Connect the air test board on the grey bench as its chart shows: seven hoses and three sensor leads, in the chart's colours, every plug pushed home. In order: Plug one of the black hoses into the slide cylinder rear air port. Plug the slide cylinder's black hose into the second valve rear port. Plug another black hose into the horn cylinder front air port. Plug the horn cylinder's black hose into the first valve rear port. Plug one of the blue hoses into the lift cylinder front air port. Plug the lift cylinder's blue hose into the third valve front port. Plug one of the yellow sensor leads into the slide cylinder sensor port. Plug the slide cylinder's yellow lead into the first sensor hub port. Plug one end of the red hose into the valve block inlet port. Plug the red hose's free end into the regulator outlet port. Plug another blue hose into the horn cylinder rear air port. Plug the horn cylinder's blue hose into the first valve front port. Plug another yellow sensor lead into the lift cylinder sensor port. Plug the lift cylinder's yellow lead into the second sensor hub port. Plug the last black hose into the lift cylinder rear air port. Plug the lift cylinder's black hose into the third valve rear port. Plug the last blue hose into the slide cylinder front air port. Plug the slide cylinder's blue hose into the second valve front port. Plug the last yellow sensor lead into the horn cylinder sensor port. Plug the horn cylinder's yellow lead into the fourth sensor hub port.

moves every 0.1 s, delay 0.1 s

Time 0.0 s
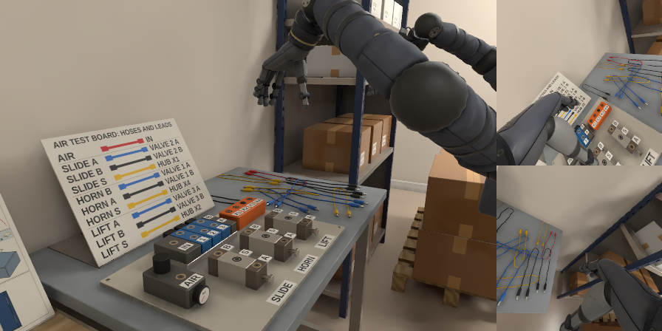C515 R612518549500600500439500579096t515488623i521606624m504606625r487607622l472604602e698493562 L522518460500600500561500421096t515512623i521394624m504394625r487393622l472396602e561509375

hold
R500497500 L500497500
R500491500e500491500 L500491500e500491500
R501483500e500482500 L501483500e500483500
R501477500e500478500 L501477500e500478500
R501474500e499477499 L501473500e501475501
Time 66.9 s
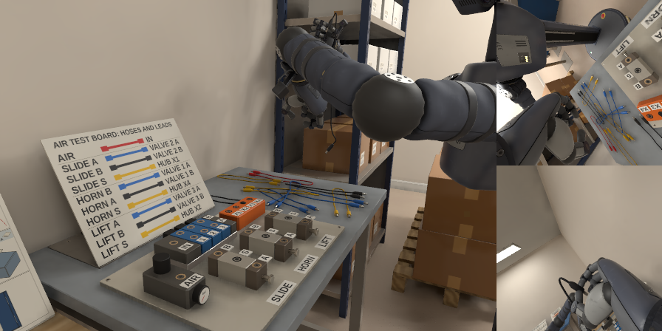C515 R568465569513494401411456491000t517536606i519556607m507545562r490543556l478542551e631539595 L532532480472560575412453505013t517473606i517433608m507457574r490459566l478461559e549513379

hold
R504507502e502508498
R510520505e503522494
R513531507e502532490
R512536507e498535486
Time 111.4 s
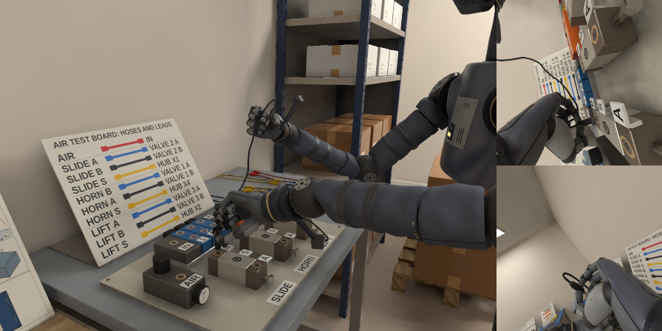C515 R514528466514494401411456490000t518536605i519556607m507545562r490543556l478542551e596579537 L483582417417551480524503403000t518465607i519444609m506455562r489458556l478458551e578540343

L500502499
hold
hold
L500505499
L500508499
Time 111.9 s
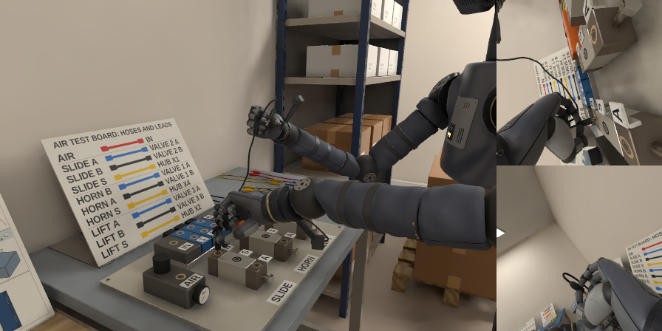C515 R514528466514494401411456490000t518536605i519556607m507545562r490543556l478542551e596579537 L483582417416551480524503403000t518465607i519444609m506455562r489458556l478458551e578540343

L501510499
L500511498
L500511497
Rt503518490 L500513497
L500516496
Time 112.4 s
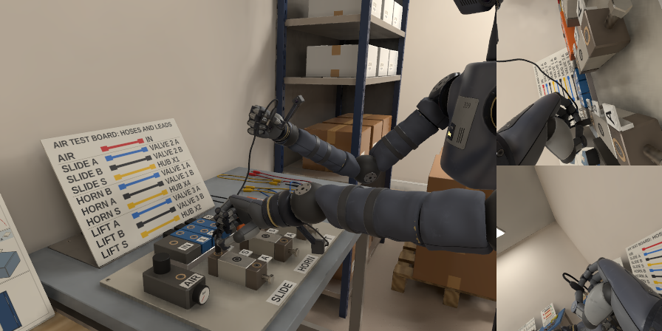C515 R514528467514494401411456490000t518536605i519556607m507545562r490543556l478542551e596579537 L483584417416551481524503403000t517464606i519444609m506455562r489458556l478458551e579541343

L500517495
L500516495
hold
hold
L500507497e498496500
L499502498
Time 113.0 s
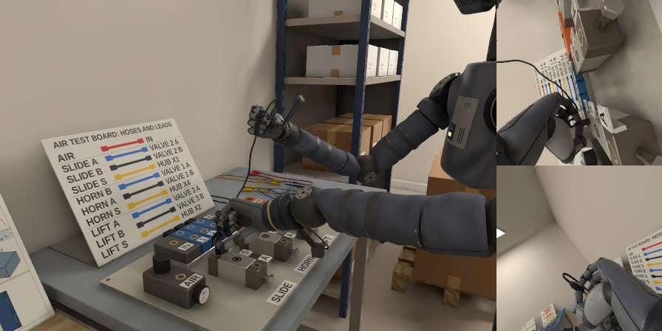C515 R514528467514494401411456490000t518536606i519556607m507545562r490543556l478542551e596579537 L483585417416551481524504403000t516464606i519444609m506455562r489458556l478458551e579543344

L499499499
L500497500499500500500
L500497500
hold
hold
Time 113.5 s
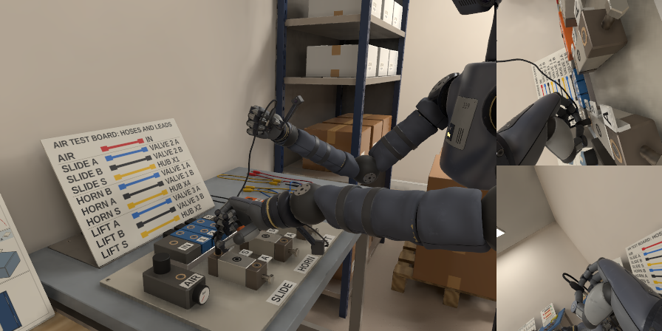C515 R513528466514494401411456490000t518536606i519556607m507545562r490543556l478542551e596579537 L483585417417551480524502403000t518465607i519444609m506455562r489458556l478458551e578540343

hold
L500497500
L500496500
Rt503518491i505481485
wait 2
L501496500
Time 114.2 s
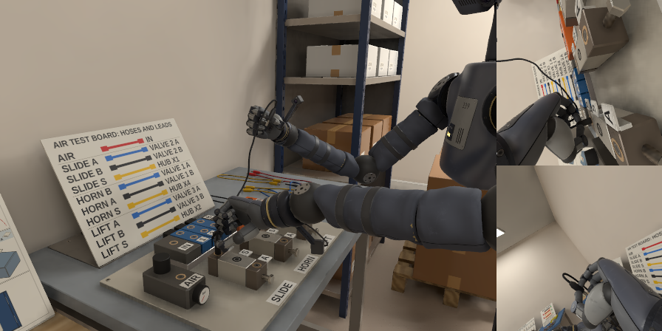C515 R513528466514494401411456490000t518535606i519555607m507545562r490543556l478542551e596579537 L483584417416551480524502403000t519465607i519445609m506455562r489458556l478458551e578540343

Lt501482489i504518488r500499499
L501496501t500486492i503515491m500499499l500500499
L501496501t500484490i503517489m500499500
Lt501481488i504518487
Lt501479486i505520485l501500501
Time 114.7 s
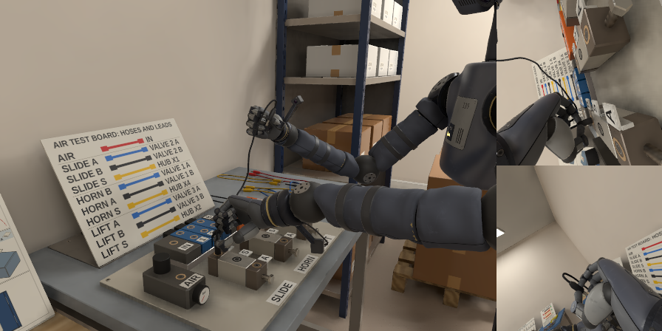C515 R513529466514494401411456490000t518535606i519555607m507545562r490543556l478542551e596579537 L483584417416551480524502403000t519465607i519445609m506455562r490457555l478458550e578540343

Lt502477485i505521484
L501498500t501477485
L501501501
L501503501t501478485i505521484m500501500r500500501
Lt500485491i503514489m500500502r500502502l501501502
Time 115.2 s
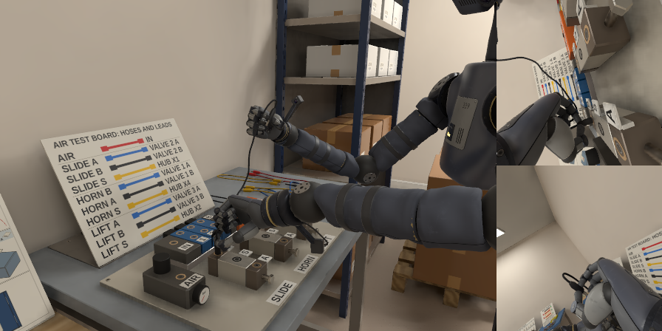C515 R513528466514494401411456490000t518535606i519555607m507545562r490543556l478542551e596579537 L482584417416551480524502403000t519465607i518445609m506454562r490457555l478458551e578540343

L501503500t500497497i501500496m500502506r500501503l501501503
Lt499506499i499491498m500503509r500502508l501502507
Lt499507500i498490499m500502508l501502506
Lt499508501i498490500m500500507
Lt500503500r500501503l500501502
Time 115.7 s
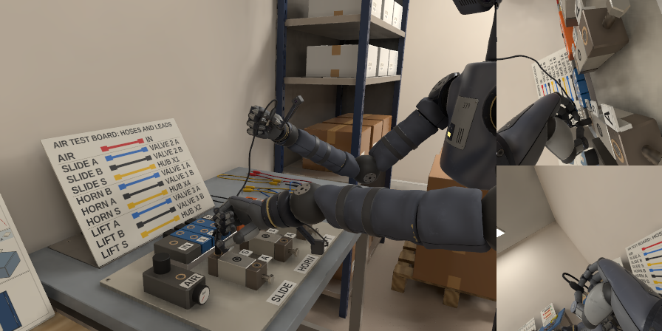C515 R514528466514494401411456490000t518535606i519555607m507545562r490543556l478542551e596579537 L483584417416551480524502403006t518469606i518438607m506458571r490459563l479460557e578540344

Li499496500m500499504r500500502
L500500500500500499500t500499500r500500501l500500501
L503498501501500494500i500499500m500499502
L507496502503500490500i500501500
L509495503503500487500i500501501m500499500
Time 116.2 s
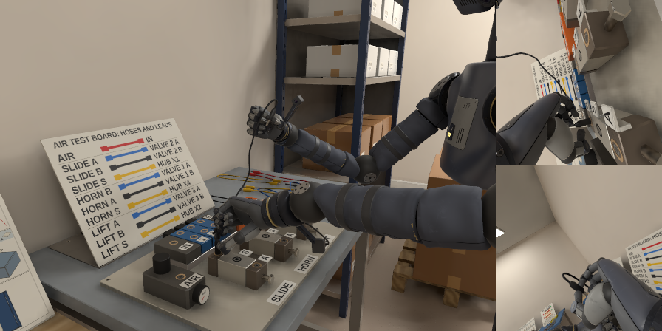C515 R514528466514494401411456490000t518535606i519555607m507545562r490543556l478542551e596579537 L483584417418555481524502403012t517471606i517432607m506456576r490460566l479461559e577539343

L510495503503500485500i500502501m500500499
L510491504504500485500m500500498
L510486506504500484500i500502500
L512475509504501483500
L513463512503503484500t500502500i500499500
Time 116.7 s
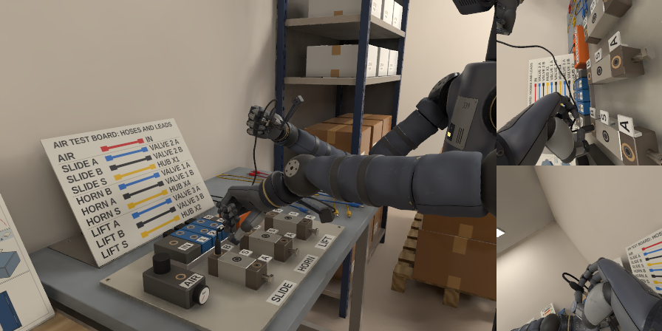C515 R514528466514494401411456490000t518535606i519555607m507545562r490543556l478542551e596579537 L489581419436575485525502403011t517471607i517434608m506456575r490460566l479461559e575529343

L511455511501508491500i500499500
L508449509500512498500
L506447506499515502500
L505448505498517504500
L504451505497517505500
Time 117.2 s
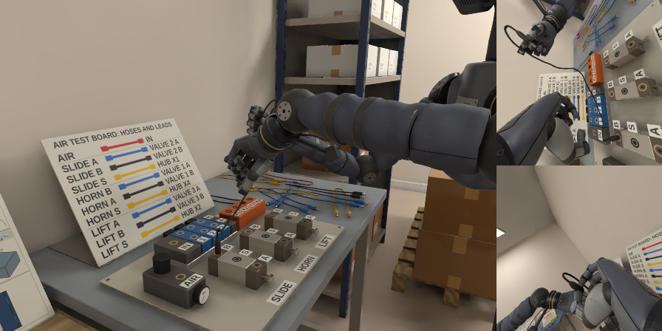C515 R514528466514494401411456490000t518535606i519555607m507545562r490543556l478542551e596579537 L495556425444583496508500400013t517473607i517433608m506456574r490460566l479461559e574519343

L504455506497517505500e496487504
L505464507498517505500
L506473508498517506500
L507482508497517506500
L508489508497517505500
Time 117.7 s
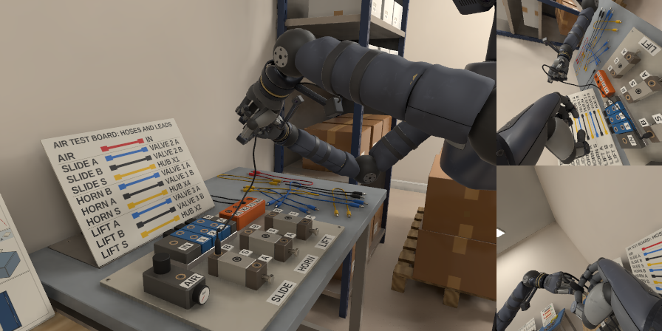C515 R514528466514494401411456490000t518535606i519555607m507545562r490543556l478542551e596579537 L498534429437577512475495403013t517473607i517433608m506456574r490460566l479461559e572514345

L508493508498518505500
L508495509498518506500
L507495509497517506500
L507494509497517506500
L508494509497517505500e494498506
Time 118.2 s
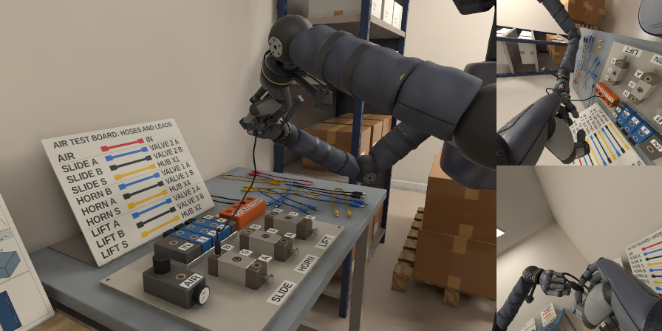C515 R514528466514494401411456490000t518535606i519555607m507545562r490543556l478542551e596579537 L502529434436570530446485417013t517473607i517433608m506456574r490460566l479461559e569515348

L508495508498517505500e494495507
L507495509498517506500e493496508
L507494509497517506500e491499510
L507493509497517505500
L508495509497517505500
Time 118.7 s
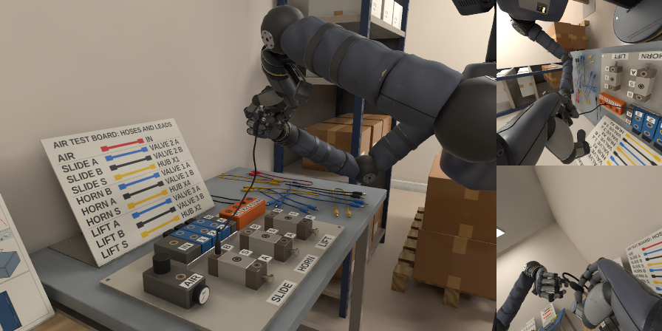C515 R513528466514494401411456490000t518535606i519555607m507545562r490543556l478542551e596579537 L506525439441565547424474440013t517473607i517433608m506456574r490460566l479461559e565513352

L507494509498517506500
L507494509498517506500
L507494509497517505500
L506494510497517505500
L506494515497517506500
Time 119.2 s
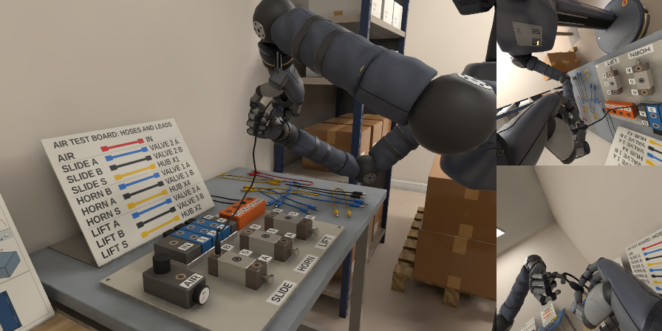C515 R514528466514494401411456490000t518535606i519555607m507545562r490543556l478542551e596579537 L511522445453562562412463470013t517473607i517433608m506456574r490460566l479461559e560513358

L505495520498516505500e488492520
L501497527499510503500e488492522
L499499529
L499500518
L499499505
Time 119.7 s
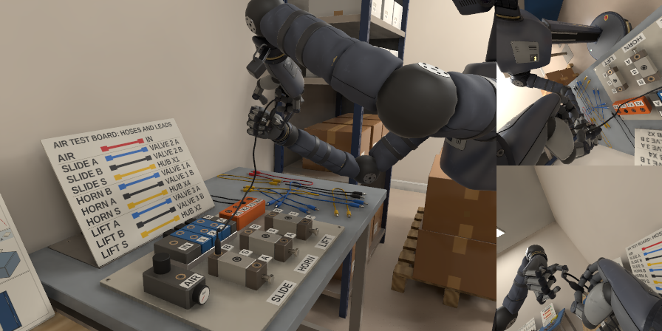C515 R514529466514494401411456490000t518535606i519555607m507545562r490543556l478542551e596579537 L513520457463561570410457491013t517473607i517433608m506456574r490460566l479461559e554510370

hold
hold
hold
hold
L500501501
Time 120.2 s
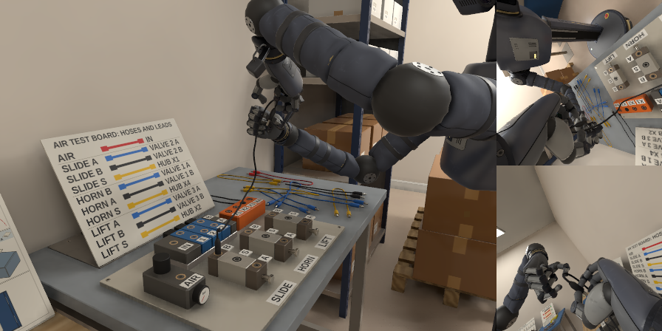C515 R514528466514494401411456490000t518535606i519555607m507545562r490543556l478542551e596579537 L513520458463561570410457490013t517473607i517433608m506456574r490460566l479461559e553510370

L501502501
hold
L500500500
hold
hold
L504505507496499500500
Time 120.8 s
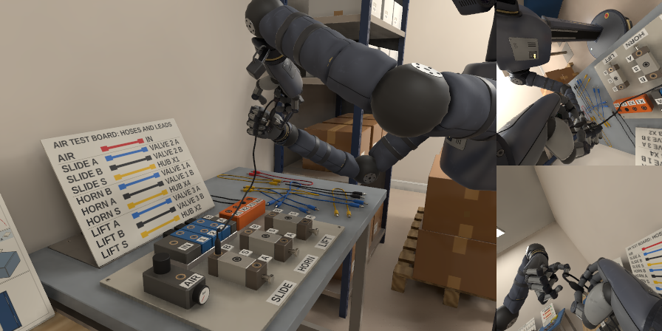C515 R514528466514494401411456490000t518535606i519555607m507545562r490543556l478542551e596579537 L513521459463561570410457490013t517473607i517433608m506456574r490460566l479461559e553510371

L508510516493497500500
L508510522494497499500
L505509524495498499500
L502506521497498500500e494494516
L499502516
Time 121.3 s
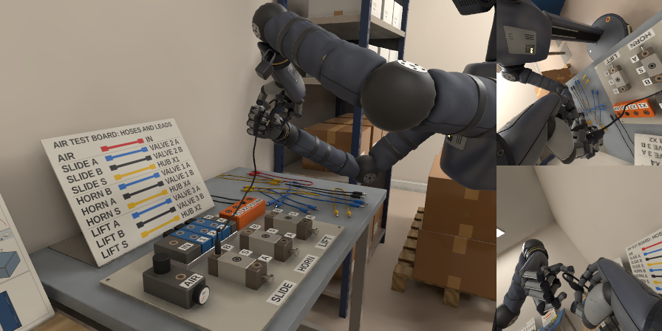C515 R514528466514494401411456490000t518535606i519555607m507545562r490543556l478542551e596579537 L515525467461568563410457491013t517473607i517433608m506456574r490460566l479461559e551509377

Rt502521487i504481487 L499500508
hold
Lt499499500
L501500501
hold
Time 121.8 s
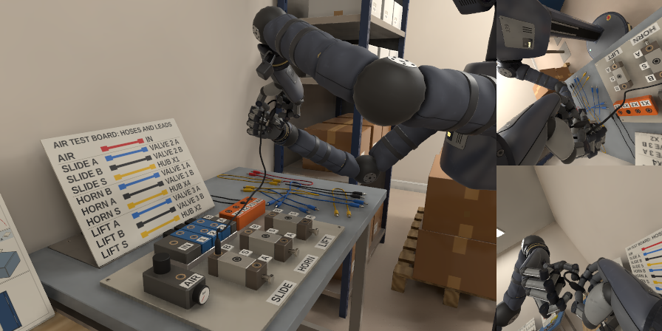C515 R513528466514494401411456491000t517535606i519555607m507545562r490543556l478542551e596579537 L515526471460568562411456490013t518473606i517433608m506456574r490460566l479461559e550508380

Lt498500500
hold
L500500500
hold
hold
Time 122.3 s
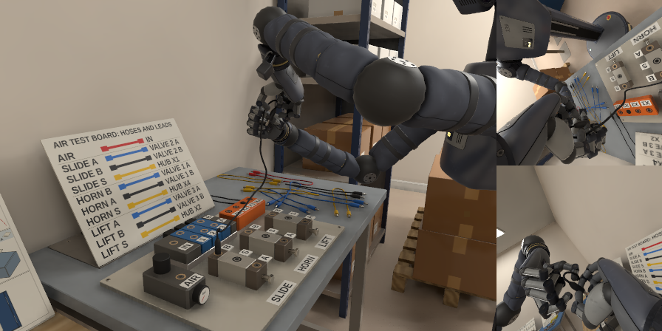C515 R514528466514493401411456491000t517535606i519555607m507545562r490543556l478542551e596579537 L515526471460568562411456490013t518473606i517433608m506456574r490460566l479461559e550508380

hold
hold
Lt498500500
hold
hold
hold
hold
Lt499500500
hold
hold
hold
hold
Lt499500500
Lt500499500
Lt500499500
Lt501500500
Lt500501500
hold
Lt499500500
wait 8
Lt500500501
hold
hold
hold
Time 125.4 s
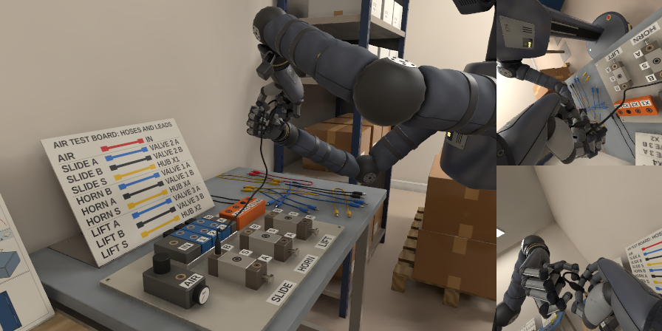C515 R514528466514494401411456490000t517535606i519555607m507545562r490543556l478542551e596579537 L515526471460568562411456490013t517473607i517433608m506456574r490460566l479461559e550508380

hold
L500501503
L501501504t500496500i501505500
L501501504t500495500
Li500505500
Li500506499
Lt499502499
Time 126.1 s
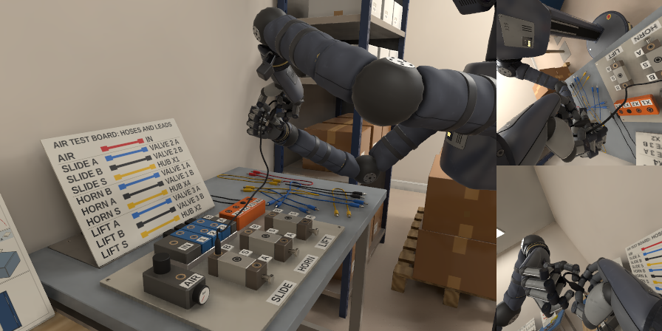C515 R514529467514493401411456491000t517535606i519555607m507545562r490543556l478542551e596579537 L515526472460568562411456490008t519470607i518438608m506456574r490460566l479461559e549508381

Li501505500
Lt499498498i500502499
Lt500490497i502507496m500500498r500500498l500500498
Lt501482493i503513491m500500497r500500497
L500500500t502479489i504518488m500500497r500500497l501500497
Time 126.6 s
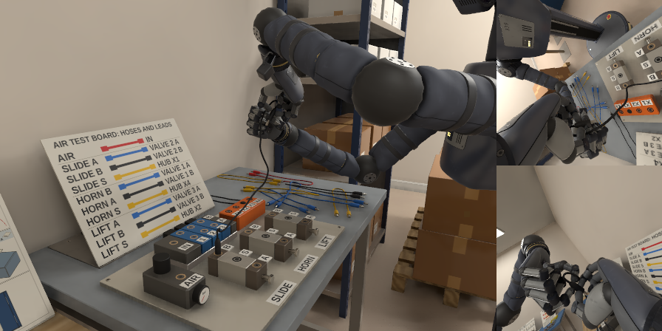C515 R513528466514493401411456491000t517535606i519555607m507545562r490543556l478542551e596579537 L515526472460568562411456490002t518467605i519444607m506456573r490459565l479461559e549508381

Lt501482491i503517490m500500497r500500497
Li504517489m500500497r500500497l501499497
Ri504481487 Lt502481489i504519487m500500497
Rt502514492i502487491m500499503r500499502l500499501 Lt502480487i504521485m500500497r500500497l500500498
Rt501503498i500499498m500498507r500498506l501499503 Lm500500497l500500498
